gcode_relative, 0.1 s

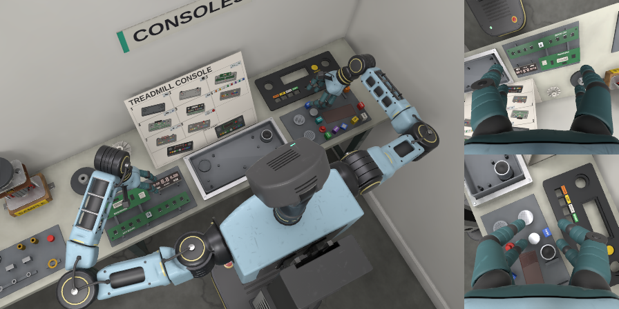R 446 -388 107, 21 49 -84, 92 -39 0, 48, tips 19 -32 131, 19 32 131, -19 33 131, -19 -32 131. L 354 321 257, 0 0 -100, 27 96 0, 112, tips 19 66 131, 19 -66 131, -19 -66 131, -19 66 131. Base. Camera -118 229 1435, 34 -17 -92, -45 -89 0

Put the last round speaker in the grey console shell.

T1 G91 G1 X0.6 Y-4.9 Z-10.4 A0.0 B0.1 C-1.1 S48.4
